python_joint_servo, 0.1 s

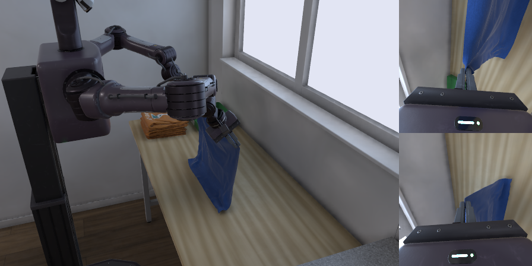R joints 103 47 -110 113 -61 -27 62, 560 -174 285, 57 0 -82, -82 0 -57, 2. L joints 99 56 -105 114 -60 -28 53, 559 218 285, 57 0 -82, -82 -1 -57, 2. Torso joints 830. Base. Camera 49 -1163 892, 31 84 -45, 93 -36 -1
right.servo_j([1.802, 0.819, -1.925, 1.972, -1.068, -0.471, 1.076])
right.gripper.move(0.002)
left.servo_j([1.728, 0.985, -1.841, 1.998, -1.053, -0.488, 0.924])
left.gripper.move(0.002)
torso.move(0.830)
base.move(0.000, 0.000, 0.000)

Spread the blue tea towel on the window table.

right.servo_j([1.743, 0.760, -1.934, 1.826, -0.999, -0.440, 0.991])
right.gripper.move(0.001)
left.servo_j([1.673, 0.913, -1.848, 1.851, -0.989, -0.454, 0.850])
left.gripper.move(0.001)
